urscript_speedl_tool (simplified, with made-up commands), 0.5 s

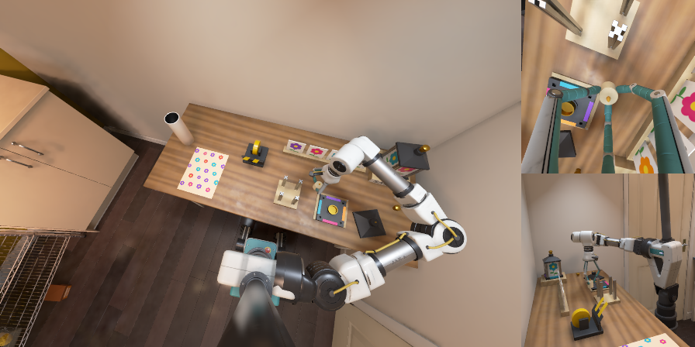R 279 811 251, 0 100 1, 43 -1 90, 32, tips 0 -22 199, 20 12 199, -19 11 199. Base. Camera 1746, 0 93 36, 100 0 0

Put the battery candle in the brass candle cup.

speedl(in_tool([-0.176, -0.104, -0.044, 0.00, 0.00, 0.00]), a=5)
rq_move(230)
set_thumb([0.000, 0.000, 0.000])
set_index([0.000, 0.000, 0.000])
set_middle([0.000, 0.000, 0.000])
set_base([0.000, 0.000, 0.000])
